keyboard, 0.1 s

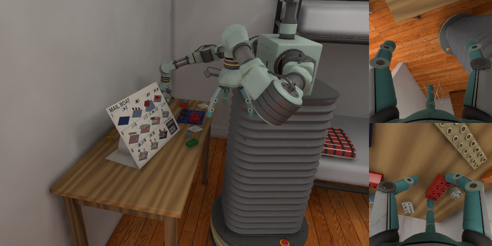R -130 673 1659, -10 100 2, -98 -10 17, 65, tips 0 -36 146, 37 21 147, -37 21 147. L 162 371 861, 0 100 0, -2 0 100, 142, tips 0 82 147, 71 -41 147, -71 -41 147. Base. Camera 714, 1 44 90, 100 -2 0

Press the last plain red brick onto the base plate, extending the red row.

R> d15 r6 s6 q6 x15 index -1 0 0 middle 1 0 0
